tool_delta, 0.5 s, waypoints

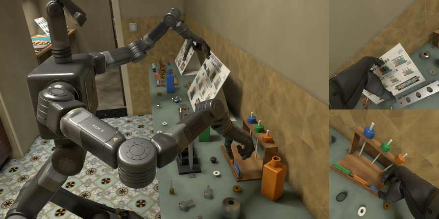R 221 563 764, 0 100 0, 100 0 8, 25, tips 15 27 124, 24 67 125, 6 67 125, -10 40 66, -21 39 60. L 133 338 1269, 0 100 0, -100 0 -8, 96, tips 15 12 123, 24 -105 124, 6 -106 125, -10 -40 66, -22 -39 60. Base. Camera 1470, -3 43 90, 100 7 0

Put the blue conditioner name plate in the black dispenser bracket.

R501501541500500500482t500509500i500490500m500490500r500500500l500500500 L500500500500500500500t500500500i500500500m500500500r500500500l500500500 B500500500
